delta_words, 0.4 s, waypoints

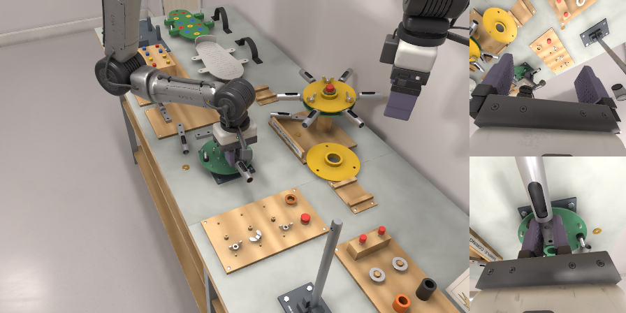R 3 685 735, 0 100 -2, -91 -1 -42, 18. L 281 381 565, 0 100 0, -37 0 -93, 94. Base. Camera 756, 0 68 73, 100 0 0

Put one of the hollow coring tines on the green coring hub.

R down 11 away 2 tipaway 0 close 18 L away 1 tipaway 0 B500500500
